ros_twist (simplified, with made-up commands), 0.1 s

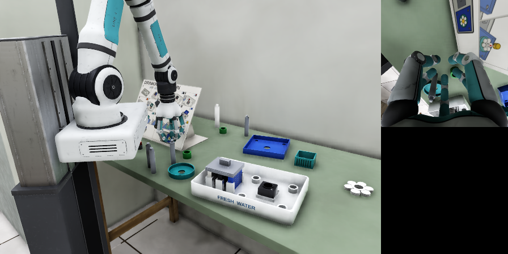R 236 286 79, 0 -1 -100, 91 -41 0, 37, tips 0 -27 147, 25 -8 147, 16 22 147, -15 21 146, -26 -8 146. Base. Camera 310 -798 506, 1 94 -34, 100 -2 -4

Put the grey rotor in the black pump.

twist: {linear: {x: -0.212, y: 0.107, z: -0.016}, angular: {x: 0.00, y: 0.03, z: 0.12}}
gripper: {position: 0.038}
thumb: {thumb_x: 0.000, thumb_y: 0.000, thumb_z: 0.000}
index: {index_x: 0.000, index_y: 0.000, index_z: 0.000}
middle: {middle_x: 0.000, middle_y: 0.000, middle_z: 0.000}
ring: {ring_x: 0.000, ring_y: 0.000, ring_z: 0.000}
little: {little_x: 0.000, little_y: 0.000, little_z: 0.000}
cmd_vel: {linear: {x: 0.000, y: 0.000}, angular: {z: 0.00}}
